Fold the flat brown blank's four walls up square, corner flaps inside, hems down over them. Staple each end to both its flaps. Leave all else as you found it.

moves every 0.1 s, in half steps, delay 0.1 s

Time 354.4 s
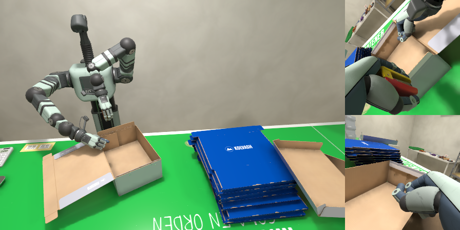C532 R418661443563572529564474428000t529555586i517535554m505534554r492531549e319616491 L408648483501600505450496586029t513482604i518441605m504440605r490445602e437567543

R500500502
R500504502
R499508504
R497510504
R497508504
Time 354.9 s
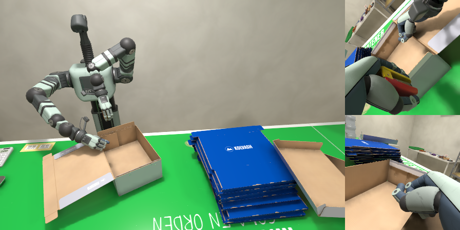C532 R418663443563572530564474428000t529555586i517535554m505534554r492531549e320617491 L408648483501600505450496586029t513482604i518441605m504440605r490445602e437567543

R498510502
R500514502
R499498504
Rr500501500
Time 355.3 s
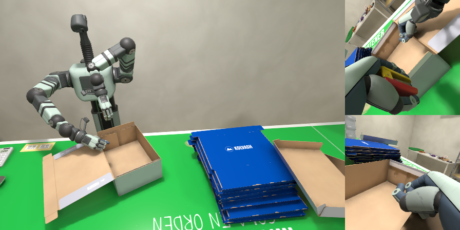C532 R418663443563572529564473428000t529555586i517535554m505534554r491531549e320618491 L408648483501600505450496586029t513482604i518441605m504440605r490445602e437567543

hold
hold
hold
hold
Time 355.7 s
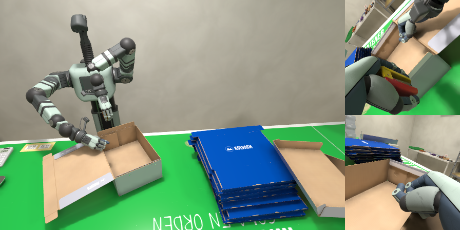C532 R418663443563572529564474428000t529555586i517535554m505534554r491532549e320617491 L408648483501600505450496586029t513482604i518441605m504440605r490445602e437567543

R500500502r500499500
R500504502
R500506502
R499508504
R499510504r501500501
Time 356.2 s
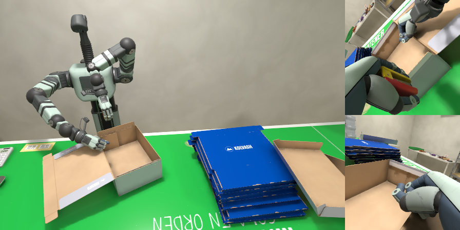C532 R418663442563572529564473428000t529555586i517535554m505534554r491531549e320618491 L408648483501600505450496586029t513482604i518441605m504440605r490445602e437567543

hold
hold
Rr500501500 L482538488
L468570475
L484552470
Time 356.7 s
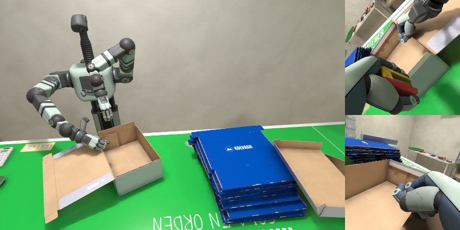C532 R418663443563573528564473428000t529555586i517535554m505534554r492531550e320618491 L407651482501600505450496586029t513482604i518441605m504440605r490445602e435568540

R500512502 L505516475
L517500479
R501510506 L519498479
R501510504 L517498477
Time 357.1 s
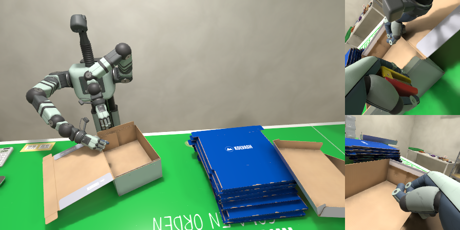C532 R418663442563572528564472428000t529555586i517535554m505534554r492532549e320618491 L405658476501600505450496586029t513482604i518441605m504441605r490445602e432572535

L515500477
R500512502 L509500486
hold
hold
